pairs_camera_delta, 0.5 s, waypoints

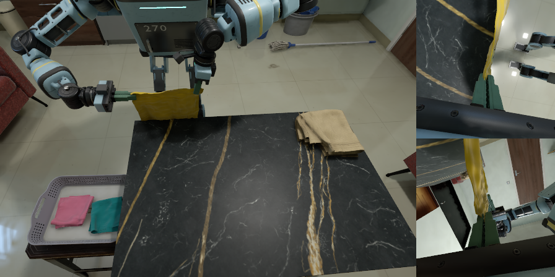R -273 -155 792, 99 -2 10, -7 -86 51, 2. L -42 -176 791, -22 59 78, -8 -80 59, 2. Base. Camera 1471, 1 -58 -81

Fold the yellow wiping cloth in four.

R: position x=+4 y=+43 z=-15 rotation rx=+4.2 ry=-0.7 rz=+0.0 grip=-2 | L: position x=+4 y=+45 z=-14 rotation rx=+2.0 ry=+0.2 rz=-0.1 grip=+1
